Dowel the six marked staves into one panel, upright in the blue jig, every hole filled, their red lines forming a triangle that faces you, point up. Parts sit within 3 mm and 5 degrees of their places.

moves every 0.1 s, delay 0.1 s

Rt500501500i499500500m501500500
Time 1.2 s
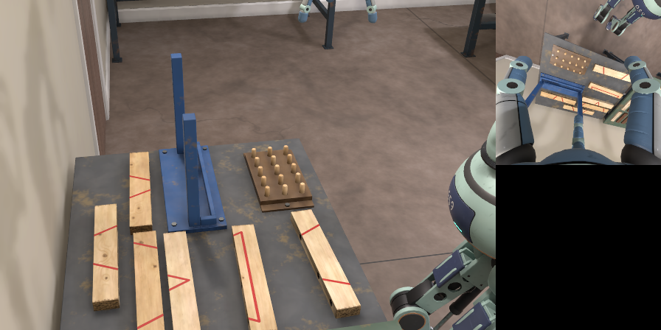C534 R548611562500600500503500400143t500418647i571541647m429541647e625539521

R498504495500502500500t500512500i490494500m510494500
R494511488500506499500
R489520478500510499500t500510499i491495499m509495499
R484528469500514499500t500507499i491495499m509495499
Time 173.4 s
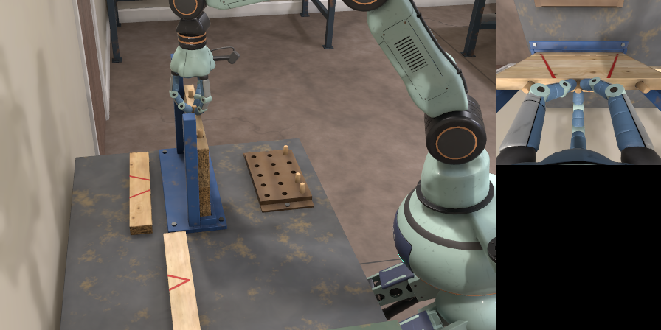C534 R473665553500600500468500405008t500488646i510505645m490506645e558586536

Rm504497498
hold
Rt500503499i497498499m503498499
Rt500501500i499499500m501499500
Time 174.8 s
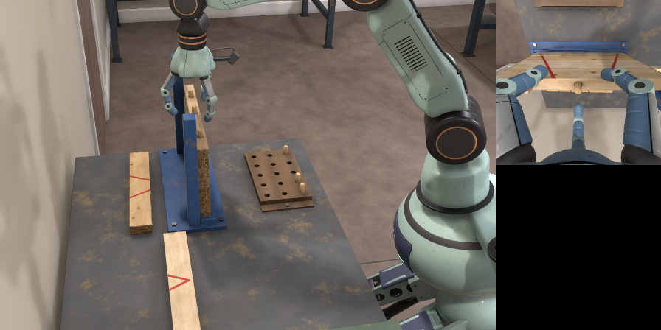C534 R473666553499600500468500405087t500441644i541524646m459524647e558586536

hold
hold
R500499500
R500498500
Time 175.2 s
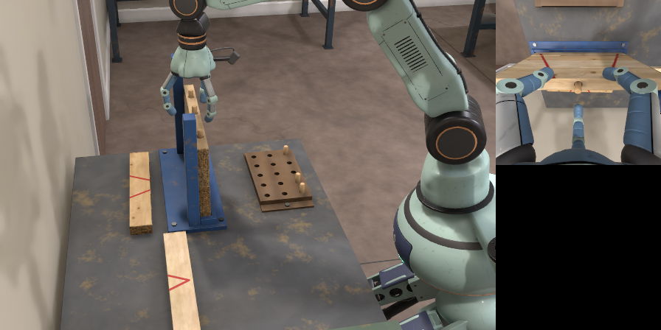C534 R473666553500600500468500405083t500450646i543525646m458524647e558586536

R500496500
R500488500
R500481500500502500500
R498481499500509500500
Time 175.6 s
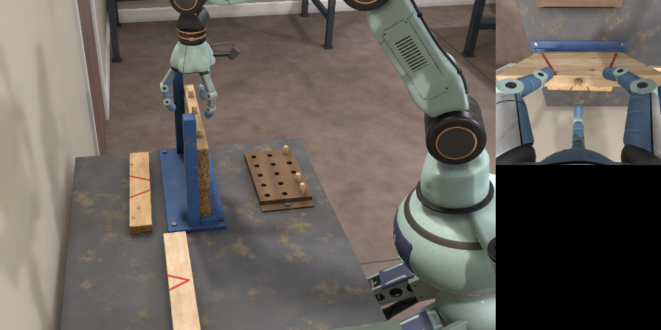C534 R473662553499600500468500405083t500450646i543525646m458524647e558586536

R495485497500517500500
R491492495499528500500
R489496494499536500500
R488499493499540500500
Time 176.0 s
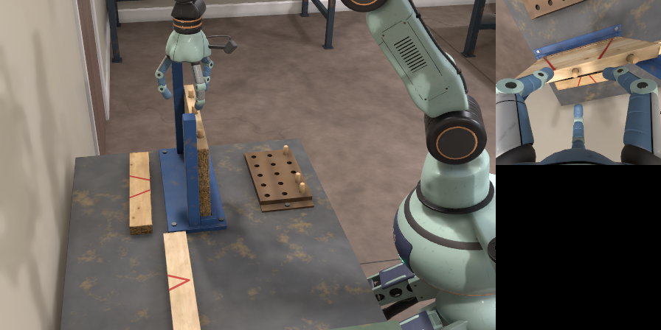C534 R470656551499600499434499425083t500450646i543525646m458524647e556587536

R487501493499542501500
R487503494499542501500
R487504495499541501500
R486506495499541501500
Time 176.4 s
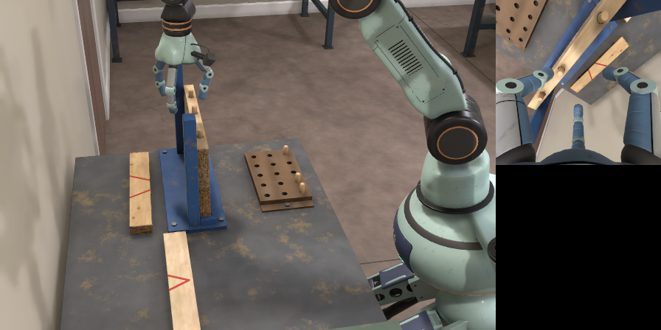C534 R465657549498600499404498471083t500450646i543525646m458524647e553590536

R486508496498542501500
R486510497498541501500
R485512497498541501500
R486515497498541501500
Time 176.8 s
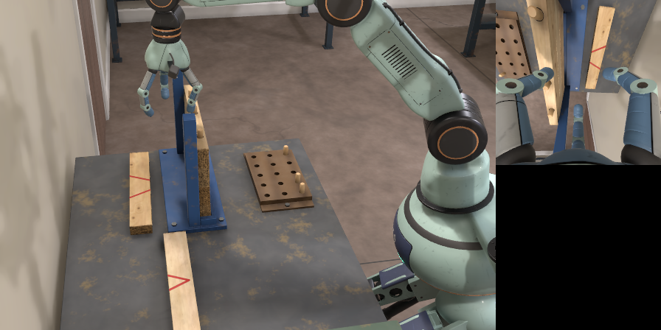C534 R458661547496600499409497540083t500450646i543525646m458524647e547595535

R487516498498540501500
R488516498497541501500
R488517498497541502500
R488518498497540501500
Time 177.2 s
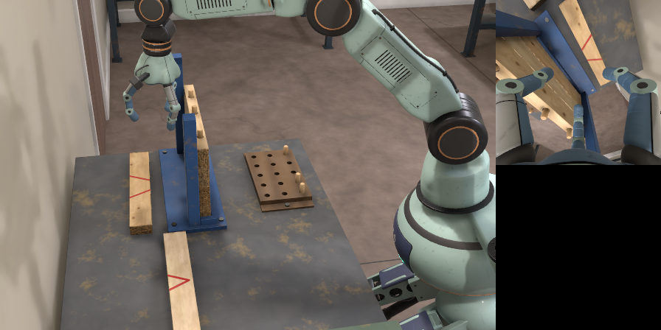C534 R453668546494600498442498582083t500450646i543525646m458524647e544599536

R489518499497540501500
R490518499497540501500
R491518498497541501500
R491518498496541501500
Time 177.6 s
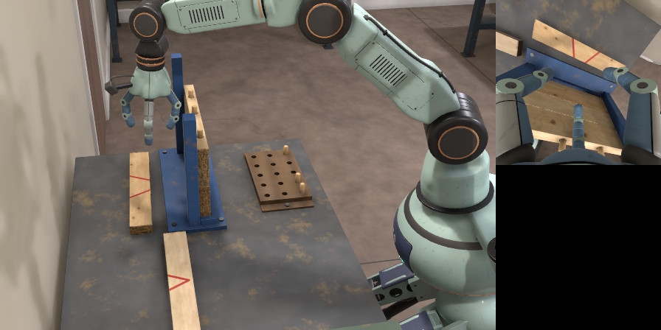C534 R448675545492600498499502600083t500450646i543525646m458524647e540603536

R492519499496540502500
R494519500496540502500
R495521500495540501500
R496521499495540501500
